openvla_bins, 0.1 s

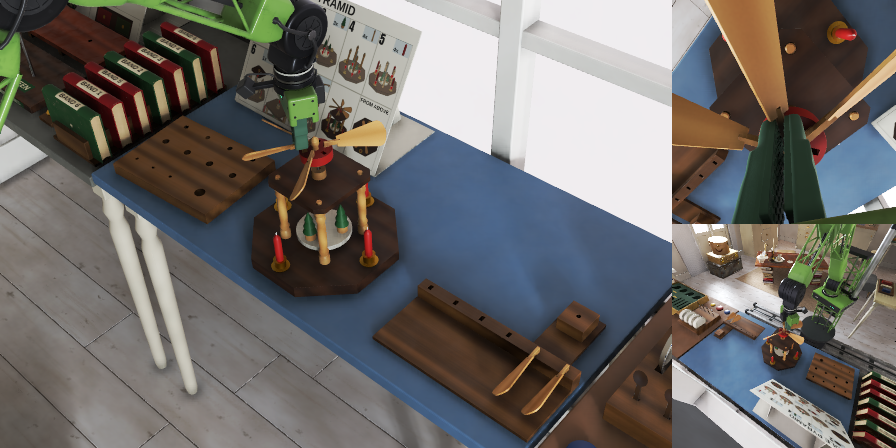R -59 -129 1546, 5 73 68, -26 -65 72, 4. Base. Camera 1950, -6 -73 -68

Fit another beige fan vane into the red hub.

129 130 130 128 128 128 0 128 128 128
